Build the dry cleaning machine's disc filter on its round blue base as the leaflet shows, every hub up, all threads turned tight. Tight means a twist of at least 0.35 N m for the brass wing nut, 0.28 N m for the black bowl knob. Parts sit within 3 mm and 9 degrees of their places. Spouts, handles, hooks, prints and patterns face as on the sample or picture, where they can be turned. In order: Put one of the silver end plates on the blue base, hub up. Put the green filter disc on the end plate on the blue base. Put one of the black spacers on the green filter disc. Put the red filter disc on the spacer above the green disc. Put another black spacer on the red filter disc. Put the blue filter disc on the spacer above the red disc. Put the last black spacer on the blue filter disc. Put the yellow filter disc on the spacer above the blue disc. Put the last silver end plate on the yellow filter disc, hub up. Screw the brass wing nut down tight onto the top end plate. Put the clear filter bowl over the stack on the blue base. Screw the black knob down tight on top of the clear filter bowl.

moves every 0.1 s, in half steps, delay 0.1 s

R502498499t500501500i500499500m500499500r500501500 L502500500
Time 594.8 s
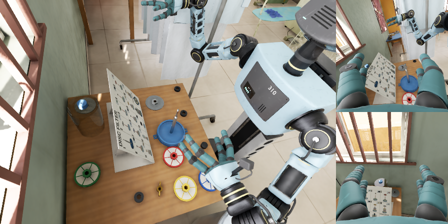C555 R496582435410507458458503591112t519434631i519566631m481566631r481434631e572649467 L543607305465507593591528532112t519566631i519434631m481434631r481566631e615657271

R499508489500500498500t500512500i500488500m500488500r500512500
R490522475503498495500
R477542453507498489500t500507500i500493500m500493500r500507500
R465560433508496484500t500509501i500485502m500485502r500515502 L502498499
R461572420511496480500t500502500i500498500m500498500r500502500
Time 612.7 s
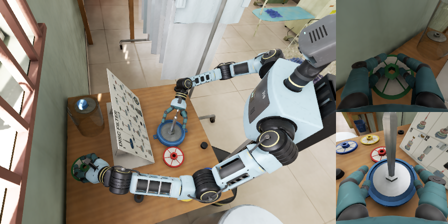C555 R537694373479550416403500524098t519442632i519556632m481559631r481441631e617669455 L442681308423550539546500589020t519518631i519482631m481477632r481522632e561662286

R520484600500538500500 L529360518500536500500m500519494r500482494e469450484
R518494589500544500500 L529360518502536500500m500520493r500481493
R516498583500546500500 L530360520502536500500r500480493
R516500583500546500500 L530362520502536500500m500521492
R517500581500546500500 L539366524500538500500m500522491r500479492
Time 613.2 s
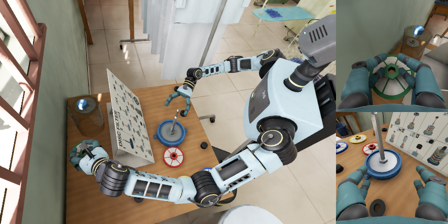C555 R540690394457550425413500550101t519441631i519558631m481559631r481441631e633665468 L448652312436550558567500575020t519518631i519482631m481477632r481522632e555652282

R514502582500546502500 L550374531500540502500m500523491r500478492
R515502580500546502500 L570394543501542502500m500523491e477458509
R513500580500546502500 L590418552502544500500m500524490r500477491e489482510
R513500578500546500500e561490505 L606450562502544500500m500525490r500476491e502512507
R513502580500546500500e559498496 L613476566500542500500r500476490e512530503
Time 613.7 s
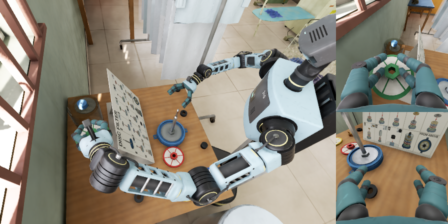C555 R542690410436550442433500574101t519441631i519558631m481559631r481441631e648660475 L458630319452550572583500555020t519518631i519482631m481478632r481522632e550642282

R513502580500546500500 L617496569500538500500m500526489r500475490
R513502580500546500500 L618502569502538500500m500527489r500474489
R513502580500548500500 L620506572502538499500m500527488
R513502580500548500500 L620508572502538499500m500528488r500473489
R511502579500548500500 L620508572500538498500m500529487r500472488e518540517
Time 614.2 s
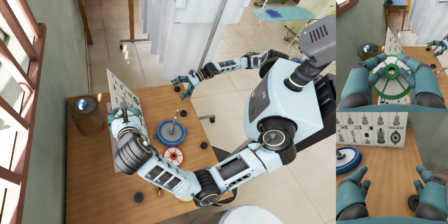C555 R544691429419550469464500593101t519441631i519559631m481559631r481441631e661660473 L484626335476550583596501527020t519518631i519482631m481478632r481522632e554650282

R511502577502546500500 L620508570502538499500e518534509
R510504567502540500500 L620508570502538499500m500530486r500471487e519526499
R510504550502532500500 L620510570502538499500
R505502530 L619520568500540498500m500531485r500470486
L614534562500544498500m500532485r500469486
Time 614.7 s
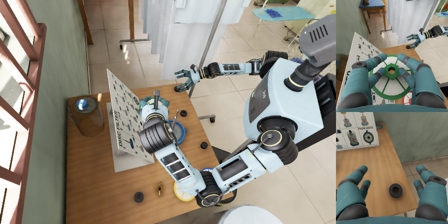C555 R546691445413550495494500600101t519441631i519559631m481559631r481441631e668666465 L510628351498550587600501502020t519518631i519482631m481478632r481522632e558657283

R501500504 L605550556500548500500
L595560549500548500500m500533484r500468485e520524503
L577556536500540500500e517518496
L558544525500530498500m500534483r500467484e513512497
L534526513500518498500
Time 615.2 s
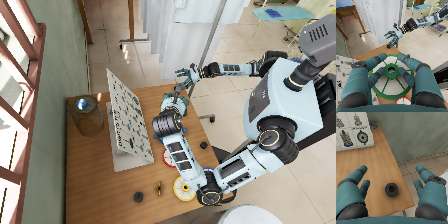C555 R546691447413550498498500600101t519441631i519559631m481559631r481441631e669667464 L532638363525550583595501470020t519518631i519482631m481478632r481522632e563663284

L517512506500510500500m500535482r500466483
Lr500465483
Lm500536481r500465482
Lm500537481r500464482
Lr500464481
Lm500538480r500463481
